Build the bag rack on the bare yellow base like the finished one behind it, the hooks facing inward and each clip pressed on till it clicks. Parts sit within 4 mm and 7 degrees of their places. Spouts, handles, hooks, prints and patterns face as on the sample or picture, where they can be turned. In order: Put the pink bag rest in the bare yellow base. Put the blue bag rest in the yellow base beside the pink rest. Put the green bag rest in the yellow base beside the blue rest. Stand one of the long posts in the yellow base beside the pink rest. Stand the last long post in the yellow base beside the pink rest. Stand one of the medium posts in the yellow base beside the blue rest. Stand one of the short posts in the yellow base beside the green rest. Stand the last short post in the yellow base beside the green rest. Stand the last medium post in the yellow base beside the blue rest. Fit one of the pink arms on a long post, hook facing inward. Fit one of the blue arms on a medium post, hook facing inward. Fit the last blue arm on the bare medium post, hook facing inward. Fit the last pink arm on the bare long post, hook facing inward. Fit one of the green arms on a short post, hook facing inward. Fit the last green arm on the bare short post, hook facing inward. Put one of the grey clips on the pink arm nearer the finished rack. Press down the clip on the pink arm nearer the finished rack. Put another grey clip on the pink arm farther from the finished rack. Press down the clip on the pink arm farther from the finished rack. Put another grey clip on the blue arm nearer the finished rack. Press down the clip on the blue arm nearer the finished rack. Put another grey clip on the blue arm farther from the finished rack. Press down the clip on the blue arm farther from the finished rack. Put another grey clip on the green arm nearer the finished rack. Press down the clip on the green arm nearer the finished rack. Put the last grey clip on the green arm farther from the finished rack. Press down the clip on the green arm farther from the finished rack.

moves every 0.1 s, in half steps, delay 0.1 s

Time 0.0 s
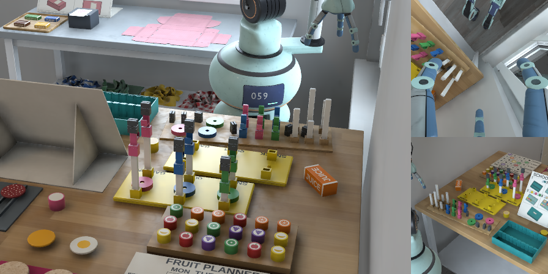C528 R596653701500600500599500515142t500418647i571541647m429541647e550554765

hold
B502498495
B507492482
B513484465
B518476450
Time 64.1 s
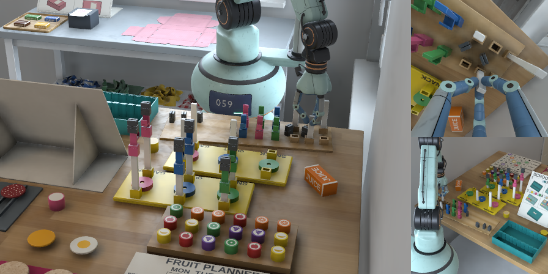C528 R576695654500600500599500487007t500490645i511506645m490505646e545571707

R461460442500502500500
R448472423500506500500
R440482413500506500500
R440490413499504498500
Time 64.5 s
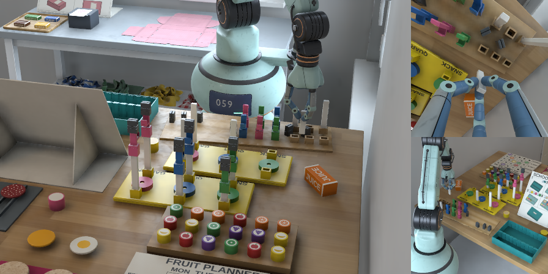C528 R566687640500600500599500485007t500490645i511506645m490505646e541571706

R440492411497504499500
R440492413498506501500
R441494414498506501500
R442496416497506499500
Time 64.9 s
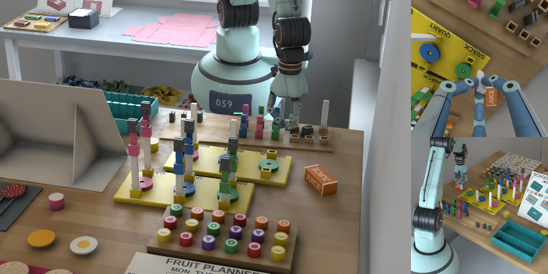C528 R553685621501600500598499481007t500490645i511506645m490506646e536578696

R444504418
R451514426498502501500
R469522452498502501500
R483524474
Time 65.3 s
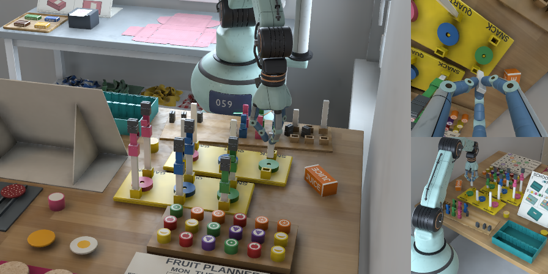C528 R542687604502600499598498478007t500490645i511506645m490505646e532589685

R492516490
hold
hold
Ri486494492m514494492
R503502501
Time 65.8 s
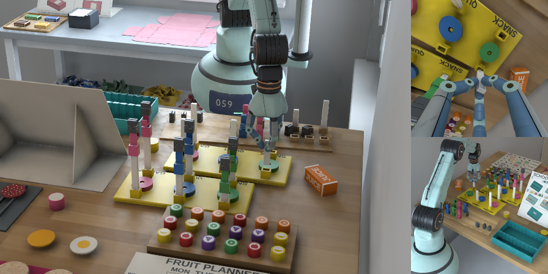C528 R540689602502600499598498478007t500490645i511506645m490506646e531593683

R501510502
R498518501499500498500
R498518501
R500514500
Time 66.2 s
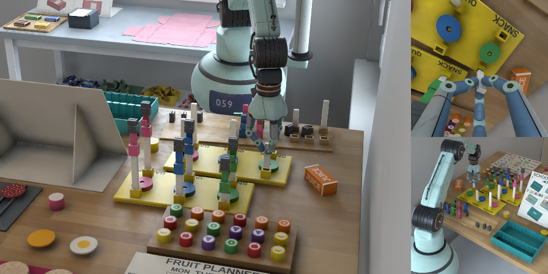C528 R540692602502600498598497478007t500490645i511506645m490506646e531593682

R500510500
R500508500
hold
hold
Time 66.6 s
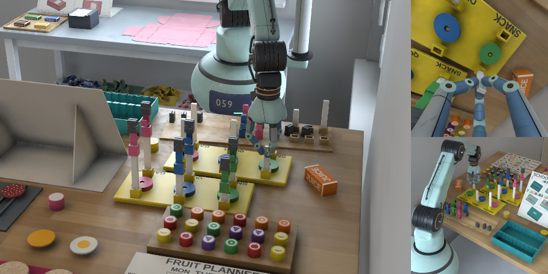C528 R540694602503600498597497478006t500490645i511506645m490506646e531594682

hold
R500512500
R500520500
R500524500
R500528500
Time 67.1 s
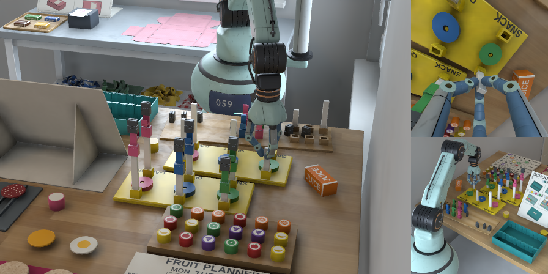C528 R540695602503600498597497478006t500490645i511506645m490506645e531595681

R500528500
R500524500
R500518500
hold
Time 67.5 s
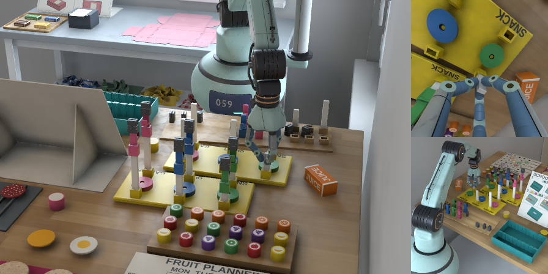C528 R540699602503600498597497478006t500490645i510506645m490506645e531596680

hold
R500504500t500504499i493497497m508497497
R500500500t500499500i499500500m501500500
Rt500498500i502501500m498501500
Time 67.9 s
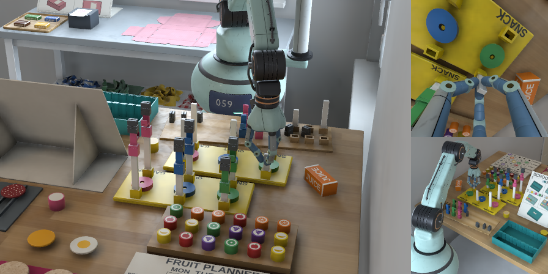C528 R540699602503600498598497478007t500490645i511506645m490506646e531596680

Rt500496500i503502500m497502500
Rt500490500i508505500m492505500
Rt500489501i509505501m491506500
Ri506503501m493504500
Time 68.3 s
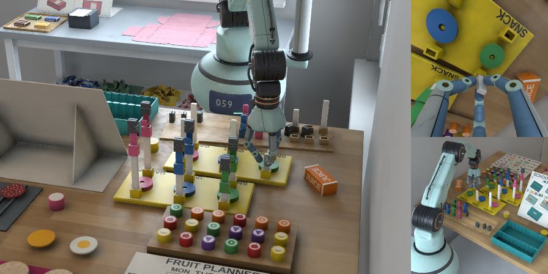C528 R540699602503600498597497478019t500484645i516509646m485508646e531597680

R500498500t500496501m497502501
R500496500
R500484500
R500470500
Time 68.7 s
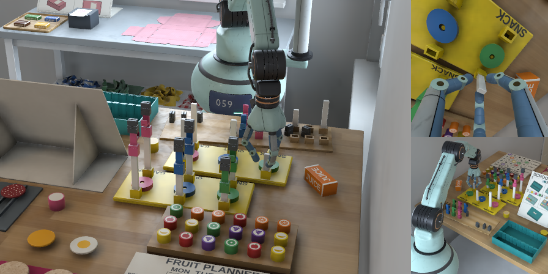C528 R540699602502600498597497478030t500477646i520511646m480512647e531596680

R501456504500502500500
R506450513500504500500
R516454539500510500500
R527466567500520500500
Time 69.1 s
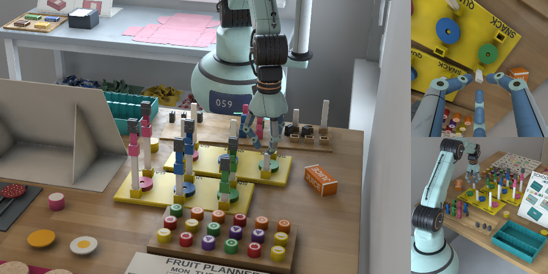C528 R541689604502600498597497476030t500477646i520511646m480511647e531591683

R536478587503530501500
R538490593503538501500
R538496593503540501500
R538498593502540499500
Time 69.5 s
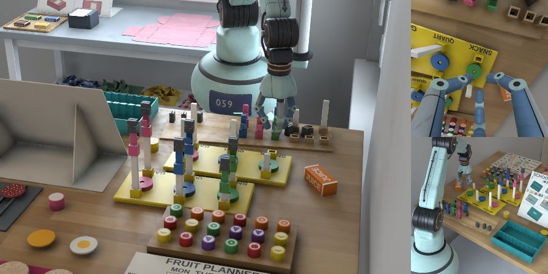C528 R549685623501600498588498453030t500477646i520511646m480511647e533578695

R539500595502542499500
R537500595504542501500
R537500595504542501500
R538500593502540499500
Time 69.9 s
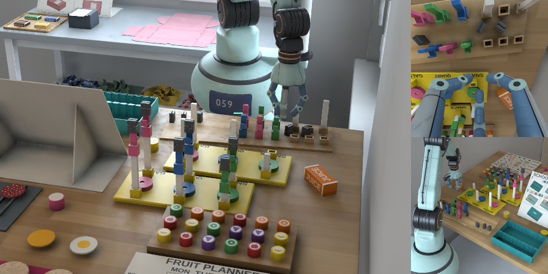C528 R557685643500600498570499428030t500477646i520511646m480511647e535569708

R538500593502540499500
R537504589504538499500
R535512583504530499500
R529520572502518499500
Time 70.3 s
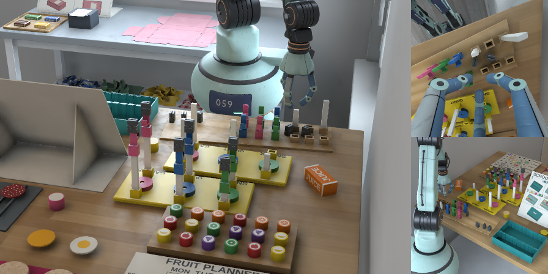C528 R565686663500600499546499411030t500477646i520511646m480511647e536563719

R519526550502510499500
R510526524
R504516507
hold
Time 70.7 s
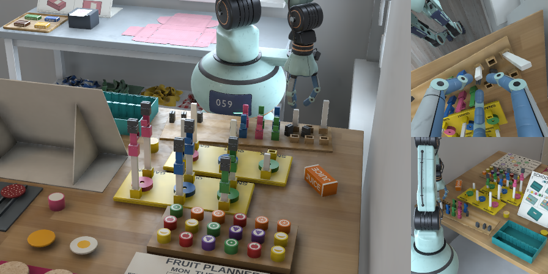C528 R569691673500600500540500408030t500477646i520511646m480511647e538562721

hold
hold
R500512500
R500524500
R499530498500502500500
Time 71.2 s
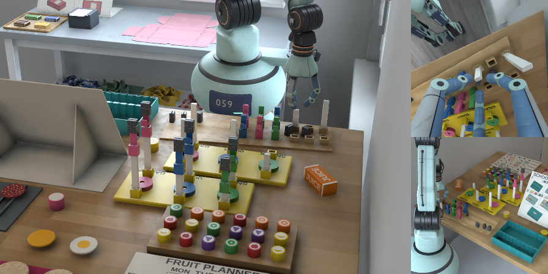C528 R569693673500600500540500409030t500477646i520511646m480511647e539563719

R499530498
R498528501
R500522500
R500512500
